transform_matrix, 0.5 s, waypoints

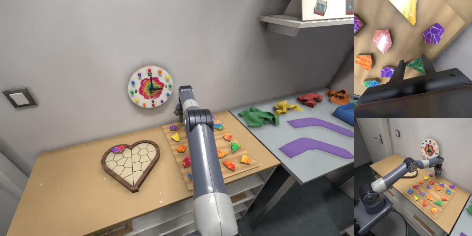R 729 -184 58, 6 -6 -100, 66 75 -1, 45. Base. Camera 23 124 710, 73 -26 -63, -34 -94 0
matrix: -0.752 0.657 0.057 0.729 0.654 0.754 -0.058 -0.184 -0.080 -0.006 -0.997 0.058; gripper: 0.045
base: 0.000 0.000 0.000

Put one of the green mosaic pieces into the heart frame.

matrix: -0.356 0.934 0.027 0.666 0.930 0.357 -0.081 -0.106 -0.086 -0.004 -0.996 0.077; gripper: 0.035
